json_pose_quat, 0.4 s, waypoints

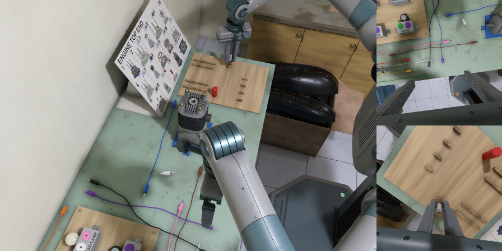R 604 -357 875, 0 0 -100, 86 51 0, 19. L 505 374 1101, 0 0 -100, 1 -100 0, 128. Base. Camera 466 737 1924, 16 -55 -82, -96 -29 0
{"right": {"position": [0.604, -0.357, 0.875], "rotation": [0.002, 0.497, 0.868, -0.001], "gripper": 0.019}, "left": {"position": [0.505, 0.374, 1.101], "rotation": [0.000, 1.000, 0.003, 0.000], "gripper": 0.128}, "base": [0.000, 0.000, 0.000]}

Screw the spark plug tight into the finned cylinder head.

{"right": {"position": [0.614, -0.286, 0.975], "rotation": [0.002, 0.317, 0.948, 0.001], "gripper": 0.000}, "left": {"position": [0.505, 0.375, 1.101]}}
